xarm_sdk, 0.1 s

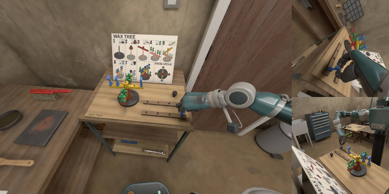R 414 -220 944, 38 -2 -93, 17 98 5, 16, tips 15 32 124, 23 64 125, 6 62 125, -10 41 66, -21 39 60. Camera 130 -11 1376, 66 -5 -75, -8 -100 0
arm.set_servo_cartesian([414.4, -220.1, 943.8, 177.0, 21.9, 169.2])
arm.set_gripper_position(143)
arm.move_thumb(15.2, 31.5, 124.1)
arm.move_index(23.4, 63.8, 124.9)
arm.move_middle(6.3, 61.7, 124.6)
arm.move_ring(-10.2, 40.6, 66.0)
arm.move_little(-21.1, 38.8, 59.6)

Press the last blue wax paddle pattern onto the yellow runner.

arm.set_servo_cartesian([414.3, -220.1, 938.6, 177.0, 21.9, 169.2])
arm.set_gripper_position(129)
arm.move_thumb(15.2, 34.0, 123.5)
arm.move_index(23.4, 61.6, 124.4)
arm.move_middle(6.3, 61.3, 124.5)
arm.move_ring(-10.2, 40.6, 65.5)
arm.move_little(-21.0, 39.2, 58.7)
